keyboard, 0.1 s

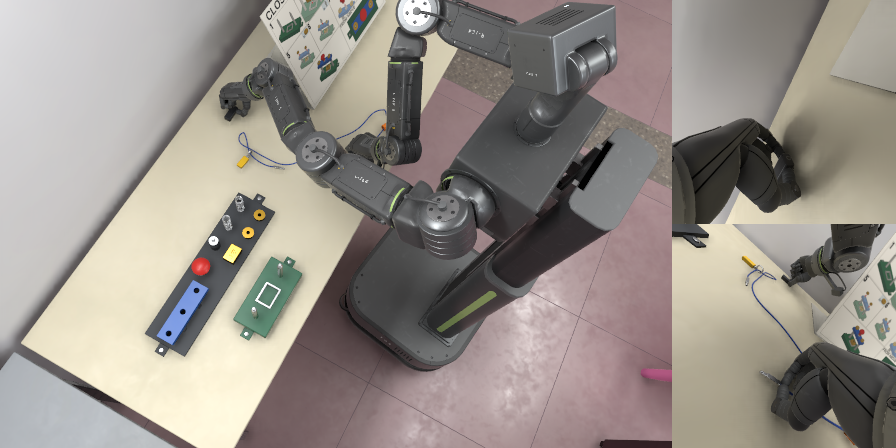R 158 1297 654, 0 100 0, -74 0 67, 0, tips 15 33 88, 16 45 88, 6 36 59, -8 34 53, -18 33 47. L -169 1291 781, -20 92 -34, 86 0 -51, 7, tips 15 -25 90, 15 -51 91, 5 -38 52, -9 -35 47, -18 -35 43. Base. Camera 1292, 7 94 35, 100 -8 0

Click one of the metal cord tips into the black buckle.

R> z6 L> x7
